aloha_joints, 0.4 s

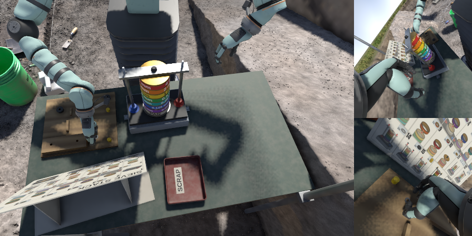R joints 50 44 -69 84 40 -60 89, 544 -196 743, 0 0 -100, 100 -3 0, 15, tips 14 20 91, 14 59 91, 5 37 62. L joints 46 107 -48 126 136 -49 -26, 371 301 1022, 0 0 -100, -48 88 0, 42, tips 13 -12 104, 18 -67 105, 3 -67 105. Torso joints 269. Base. Camera 900 89 1587, -46 6 -89, 4 100 4
[0.801, 1.869, -0.833, 2.197, 2.371, -0.863, -0.458, 0.52, 0.013, -0.012, 0.104, 0.018, -0.067, 0.105, 0.003, -0.067, 0.105, 0.866, 0.765, -1.213, 1.465, 0.691, -1.051, 1.550, 0.18, 0.014, 0.020, 0.091, 0.014, 0.059, 0.091, 0.005, 0.037, 0.062, 0.269, 0.000, 0.000, 0.000]

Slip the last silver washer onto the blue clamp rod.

[0.801, 1.869, -0.833, 2.197, 2.370, -0.863, -0.458, 0.52, 0.013, -0.012, 0.104, 0.018, -0.066, 0.105, 0.003, -0.067, 0.105, 0.844, 0.737, -1.215, 1.419, 0.640, -1.023, 1.559, 0.19, 0.014, 0.020, 0.091, 0.014, 0.059, 0.091, 0.005, 0.037, 0.062, 0.269, 0.000, 0.000, 0.000]
